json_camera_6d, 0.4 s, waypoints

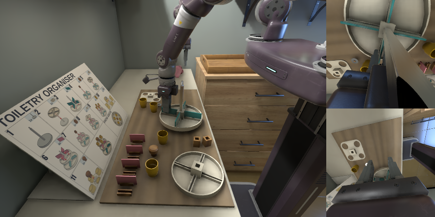R 87 -235 836, 2 85 52, 100 0 -5, 42. L 17 -2 732, 1 85 53, -34 51 -79, 16. Base. Camera 449, -2 -85 -52
{"right": {"position": [0.087, -0.235, 0.836], "rotation": [0.040, -0.522, 0.852, 0.999, 0.002, -0.046], "gripper": 0.042}, "left": {"position": [0.017, -0.002, 0.732], "rotation": [0.942, 0.169, -0.290, -0.335, 0.507, -0.794], "gripper": 0.016}, "base": [0.000, 0.000, 0.000]}

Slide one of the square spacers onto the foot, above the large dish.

{"right": {"position": [0.087, -0.235, 0.836], "rotation": [0.040, -0.522, 0.852, 0.999, 0.002, -0.046], "gripper": 0.042}, "left": {"position": [0.011, -0.019, 0.713], "rotation": [0.991, 0.084, -0.102, -0.131, 0.526, -0.840], "gripper": 0.016}, "base": [0.000, 0.000, 0.000]}
